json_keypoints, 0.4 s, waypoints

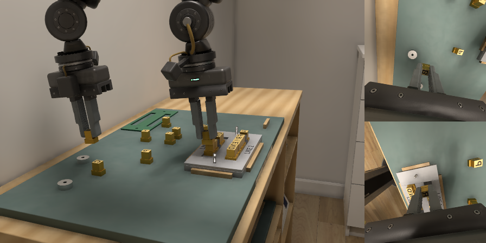R 424 94 84, -12 -1 -99, 99 7 -12, 15. L 634 182 90, -12 -3 -99, -99 -7 12, 15. Base. Camera 165 732 307, 42 -86 -28, -90 -43 -3
{"right": {"points": [438.4, 94.5, 203.4, 406.7, 92.4, 86.4, 441.4, 94.9, 82.2]}, "left": {"points": [647.9, 185.7, 209.3, 616.4, 180.5, 92.3, 651.2, 182.9, 88.1]}, "base": [0.0, 0.0, 0.000]}

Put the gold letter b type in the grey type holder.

{"right": {"points": [439.0, 94.3, 197.5, 415.3, 92.9, 79.4, 435.2, 94.4, 77.1]}, "left": {"points": [647.8, 185.4, 209.5, 624.1, 181.1, 91.6, 644.0, 182.4, 89.2]}, "base": [0.0, 0.0, -0.001]}
